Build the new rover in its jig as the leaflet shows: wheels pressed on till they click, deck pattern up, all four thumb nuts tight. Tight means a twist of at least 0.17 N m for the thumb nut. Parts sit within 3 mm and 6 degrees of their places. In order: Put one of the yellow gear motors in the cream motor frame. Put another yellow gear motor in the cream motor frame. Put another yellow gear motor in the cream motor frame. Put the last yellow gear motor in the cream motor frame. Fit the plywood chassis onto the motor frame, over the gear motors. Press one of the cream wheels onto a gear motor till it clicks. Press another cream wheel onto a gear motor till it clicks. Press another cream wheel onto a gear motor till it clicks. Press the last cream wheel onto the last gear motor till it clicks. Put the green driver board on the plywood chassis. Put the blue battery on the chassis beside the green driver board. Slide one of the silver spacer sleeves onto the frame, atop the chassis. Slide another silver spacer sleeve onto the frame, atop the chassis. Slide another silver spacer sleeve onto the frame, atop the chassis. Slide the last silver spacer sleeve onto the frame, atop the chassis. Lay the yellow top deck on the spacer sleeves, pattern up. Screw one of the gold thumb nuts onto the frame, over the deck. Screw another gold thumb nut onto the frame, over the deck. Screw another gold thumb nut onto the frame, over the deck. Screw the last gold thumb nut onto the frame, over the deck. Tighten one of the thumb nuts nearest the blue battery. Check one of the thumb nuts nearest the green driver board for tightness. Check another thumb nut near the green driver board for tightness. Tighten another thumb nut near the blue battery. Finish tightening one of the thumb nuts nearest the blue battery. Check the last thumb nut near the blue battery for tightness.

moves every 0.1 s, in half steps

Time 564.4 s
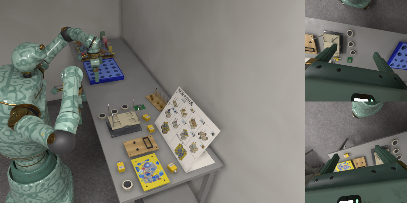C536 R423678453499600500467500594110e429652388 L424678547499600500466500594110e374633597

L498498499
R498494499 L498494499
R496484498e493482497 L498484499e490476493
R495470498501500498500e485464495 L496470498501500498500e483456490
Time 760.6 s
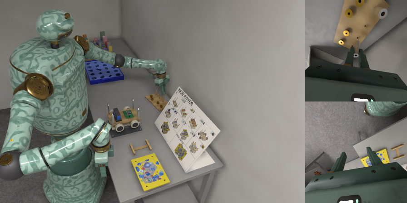C536 R461699396500600500485500599062e399653361 L534729587520597484567499574014e451675601

L450424464505534502500
L427440447510550502500
L411454435511562505500
L401464428513570506500
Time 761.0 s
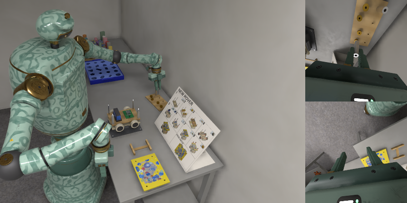C536 R461699396500600500485500599062e399653361 L522717579515598485584496553014e445672609

L399468428510572507500
L396468424507572508500
L397466427507572508500
L395466426506572507500
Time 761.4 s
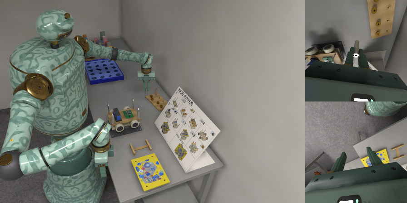C536 R461699396500600500485500599062e399653361 L502710564504599487600497505014e442669613

L395466426503574508500
L397466427502574510500e522494486
L398466425499572511500
L398466425497572512500
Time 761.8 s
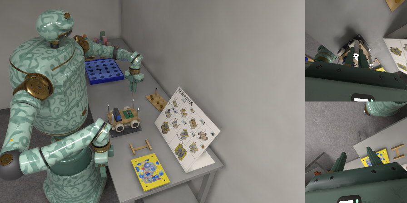C536 R461699396500600500485500599062e399653361 L478702546492599491586502448014e446667611

L395466426495574511500
L397464427493572510500
L397466427492572512500e559484443
L407476434492566512500e555490437
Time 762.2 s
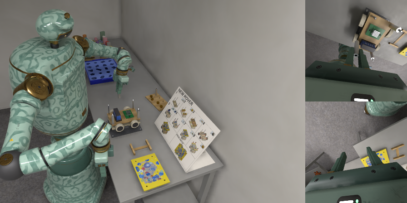C536 R461699396500600500485500599062e399653361 L457695531481598494548504412014e457664602

L417486440491558511500e547494436
L438498457492542507500e529506450
L458510472493528506500e512516464
L478514486497514503500e499520482
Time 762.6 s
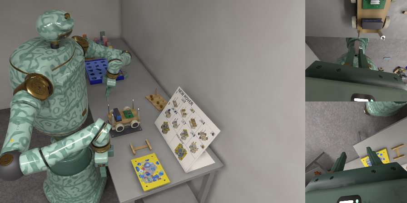C536 R461699396500600500485500599062e399653361 L443694521474597497517501401014e464665591

L492512494
L498506499
hold
hold
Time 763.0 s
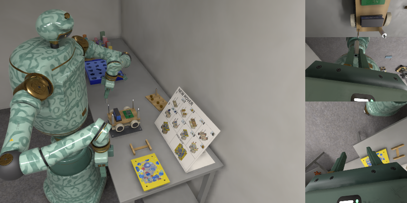C536 R461699396500600500485500599062e399653361 L442696520474597497515501401014e463667590

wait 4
L503502499
L506506501
L510512502
L510516502
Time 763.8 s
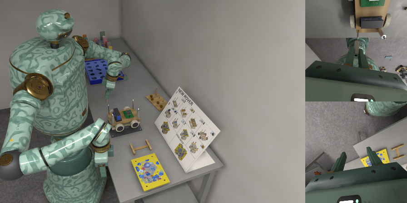C536 R461699396500600500485500599062e399653361 L444698520474596497515501401014e462668591

L506516501
L503512499500500500500
L500508500
hold
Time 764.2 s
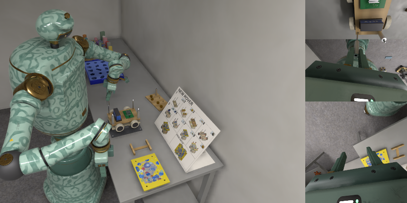C536 R461699396500600500485500599062e399653361 L445700520474596497515501401014e461670591

L500502500
L500500500
hold
hold
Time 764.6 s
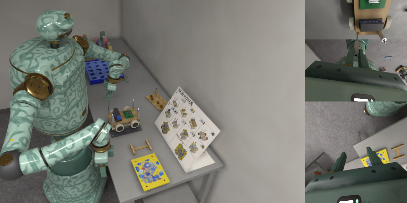C536 R461699396500600500485500599062e399653361 L445701520474596497515501401014e461670591

L499508502
L499520502
L500534500
L500548500
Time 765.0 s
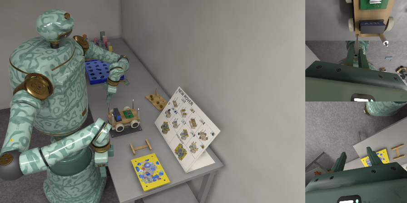C536 R461699396500600500485500599062e399653361 L445706520473596497515501401014e459673591

L497556501
L499554502500500500500e462548500
L500546500
L498534499
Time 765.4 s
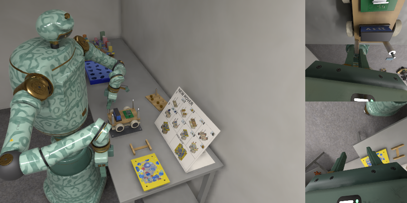C536 R461699396500600500485500599062e399653361 L445717521473596497515501401014e451683591

L500520500
L500508500
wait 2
L500500500
L500500500500500500511
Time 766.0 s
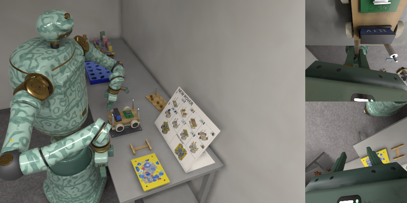C536 R461699396500600500485500599062e399653361 L445719521473596497515501401014e450685591

hold
hold
hold
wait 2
L499486502
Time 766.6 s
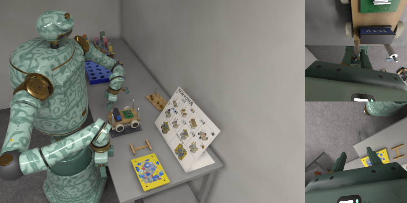C536 R461699396500600500485500599062e399653361 L445719521473596497515501401025e450685591

L499470502
L501450503500498500500
L507436508502494501500
L520438524504486500500
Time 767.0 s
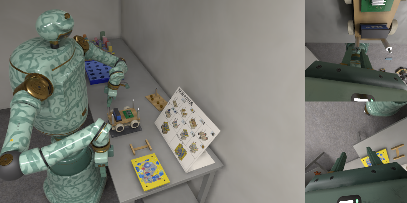C536 R461699396500600500485500599062e399653361 L445711521474596497516501401025e456677592

L536452543507474499500e508448541
L552480563510460498500e480464559
L567508579513452495509e460476568
L577524588514446493500
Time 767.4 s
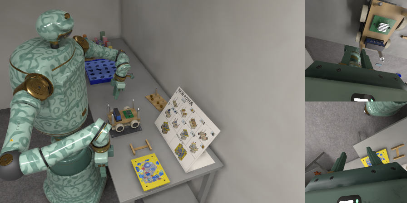C536 R461699396500600500485500599062e399653361 L456705534477597497542507410034e453668604

L578528590514442493500
L579530591512442492500
L581530592512442492500
L580530594512442492500
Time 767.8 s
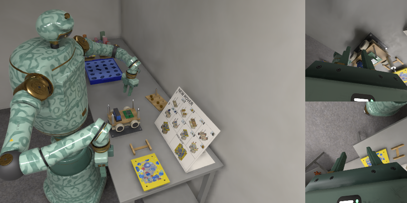C536 R461699396500600500485500599062e399653361 L473711553482598497576512436034e443664615

L581530592510442492500e473496521
L581530592510442492500e479502512
L580530594510440493500
L579530591508442493500
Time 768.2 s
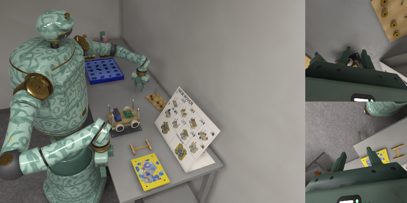C536 R461699396500600500485500599062e399653361 L490717573488599498596511475034e439664618

L581530592507442490500
L581530592507440490500
L579530591506440492500
L577528588506444492500
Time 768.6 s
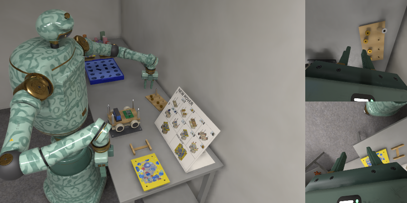C536 R461699396500600500485500599062e399653361 L504722590493600498599507513034e441665616

L573528581504446491500
L562524568504456491500
L545518551503466493500
L528510530502480495500
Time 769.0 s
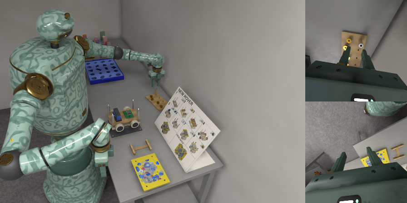C536 R461699396500600500485500599062e399653361 L519728607499600499587502549034e448666610

L515506516503490497500
hold
hold
hold
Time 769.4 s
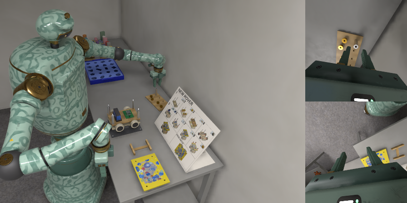C536 R461699396500600500485500599062e399653361 L521729609500600500585500553034e449666609

hold
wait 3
L500504500
L499512502
L497526501
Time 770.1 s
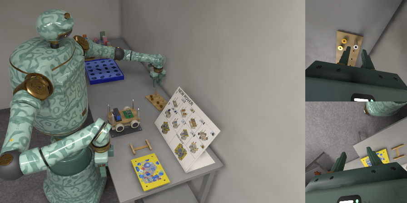C536 R461699396500600500485500599062e399653361 L521730609500600500585500553034e449667608

L497536501
L498540499
L500536500
L500528500
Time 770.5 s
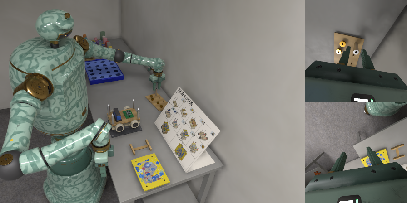C536 R461699396500600500485500599062e399653361 L521738609500600500585500553034e450670606

L499516502
L499506502
hold
hold
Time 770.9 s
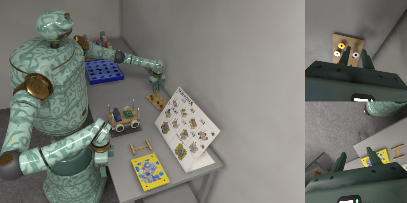C536 R461699396500600500485500599062e399653361 L521741609500600500585500553034e450671605

L498500499498500499466
hold
hold
L500498500
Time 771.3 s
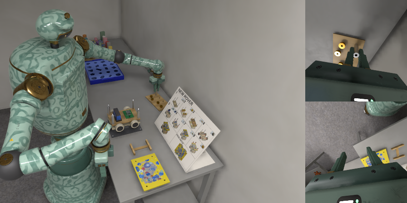C536 R461699396500600500485500599062e399653361 L521741609500600499585500553015e450671605

hold
hold
L500486500
L500468500
L497444497500502500500
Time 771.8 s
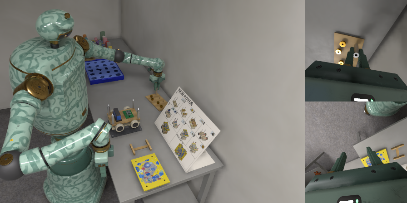C536 R461699396500600500485500599062e399653361 L521736609500600500585500553015e449670606

L492424490500506500500
L482414472500516500500
L470418451499528502500
L457432425501542503500
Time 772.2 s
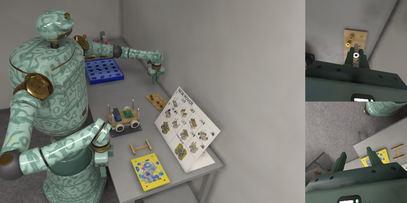C536 R461699396500600500485500599062e399653361 L516719602501600500592499540015e445664613

L447446408501552503500
L442454397499558502500
L440456396499558502500
L438456395499560502500
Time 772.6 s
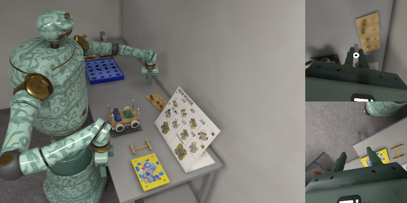C536 R461699396500600500485500599062e399653361 L505709580501600501600499500015e442662617

L441456394499560502500
L441456394501560503500
L439456393501560503500
L440456396499560502500
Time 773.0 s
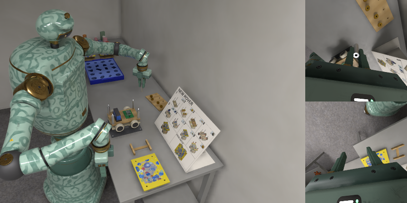C536 R461699396500600500485500599062e399653361 L492700558501600501590500457015e447660614

L440456396499560502500
L445466403501554503500e551498451
L452478412501548503500
L464494435499536502500
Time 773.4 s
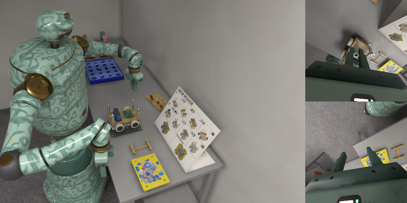C536 R461699396500600500485500599062e399653361 L483694541500600501571501430015e457659604

L476506461499524502500
L487512481
L496512494498504499500
hold
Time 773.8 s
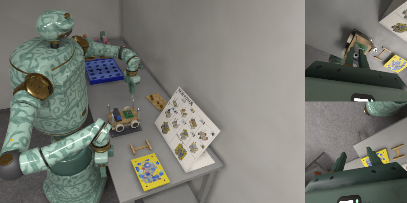C536 R461699396500600500485500599062e399653361 L480696535500600501563501422015e459661601

L500502500
hold
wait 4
L503502503
L506506507499500502500
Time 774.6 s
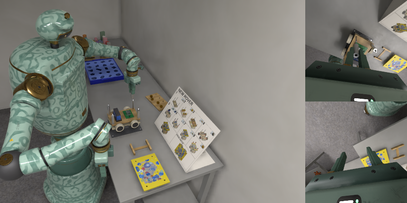C536 R461699396500600500485500599062e399653361 L480697535500600500563500422015e459662601

L508510510
L508514510499500502500
L506514507
L501514503
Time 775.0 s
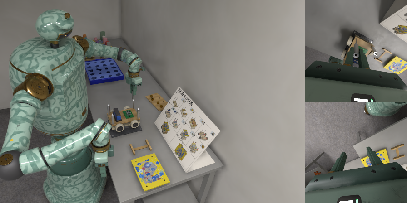C536 R461699396500600500485500599062e399653361 L482700537498600500563501422015e457664602

L500510500
hold
L500500500
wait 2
L500508500
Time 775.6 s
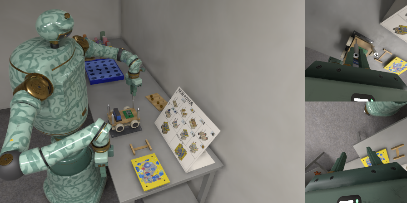C536 R461699396500600500485500599062e399653361 L482701537498600500563501422015e456665602

L500520500
L499534502e485532493
L499548502
L497568501
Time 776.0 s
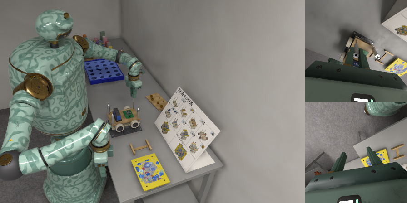C536 R461699396500600500485500599062e399653361 L482708537498600500563501422015e454671601

L500560500500498500500
L498546499
L500534500
L500520500
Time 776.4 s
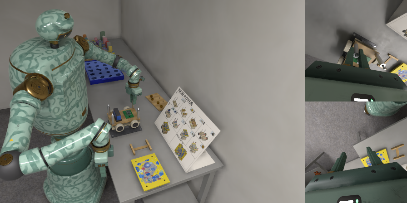C536 R461699396500600500485500599062e399653361 L482718537498600500563501423015e449678599

L499510502
hold
hold
hold
L500500500500500500512
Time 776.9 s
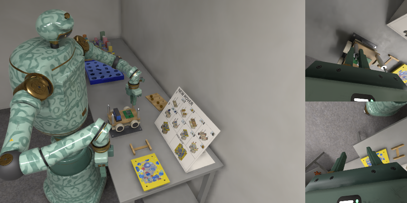C536 R461699396500600500485500599062e399653361 L482720537498600500563501423015e449679599

hold
hold
hold
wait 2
L497488501
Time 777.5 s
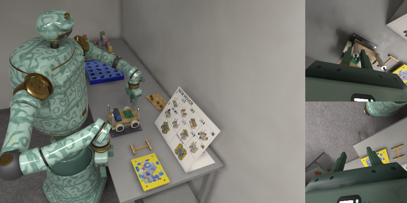C536 R461699396500600500485500599062e399653361 L482720537498600500563501423027e449679599

L497474501
L499452497500502500500e521472503
L497438492e529464500
L490442478499506502500
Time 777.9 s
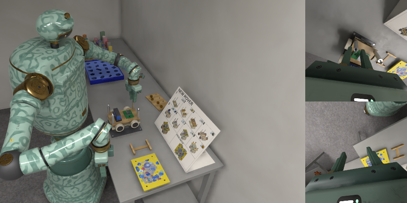C536 R461699396500600500485500599062e399653361 L481711536498600500563501422027e452673600

L484460462498510505500
L479484449497514507500
L478506446498514505500
L480514456498512504500
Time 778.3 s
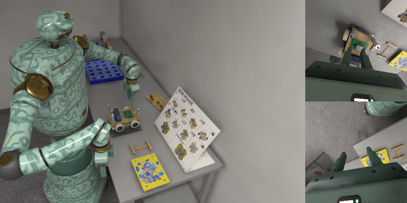C536 R461699396500600500485500599062e399653361 L478707527495600499555502417027e459671594

L486512472497508503500
L493506486
hold
hold
hold
